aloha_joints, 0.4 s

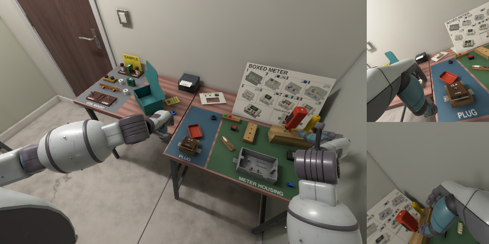R joints 2 16 1 132 -26 -78 110, 578 -375 230, 85 6 -53, 6 -100 -1, 62, tips 21 16 153, 30 99 155, 6 99 154. L joints 29 58 -48 130 14 -62 69, 545 187 127, 19 -16 -97, -98 -1 -19, 49, tips 22 -10 153, 22 -105 154, 9 -54 93. Torso joints 569. Camera 103 18 726, 64 15 -75, 22 -97 0
[0.501, 1.006, -0.836, 2.260, 0.253, -1.089, 1.208, 0.42, 0.022, -0.010, 0.153, 0.022, -0.105, 0.154, 0.009, -0.054, 0.093, 0.037, 0.276, 0.011, 2.309, -0.449, -1.357, 1.912, 0.53, 0.021, 0.016, 0.153, 0.030, 0.099, 0.155, 0.006, 0.099, 0.154, 0.569]

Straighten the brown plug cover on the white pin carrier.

[0.416, 0.886, -0.778, 2.274, 0.091, -1.251, 1.466, 0.41, 0.022, -0.011, 0.153, 0.021, -0.105, 0.154, 0.009, -0.054, 0.093, 0.039, 0.276, 0.011, 2.311, -0.449, -1.358, 1.912, 0.52, 0.021, 0.016, 0.153, 0.030, 0.099, 0.155, 0.006, 0.100, 0.154, 0.568]
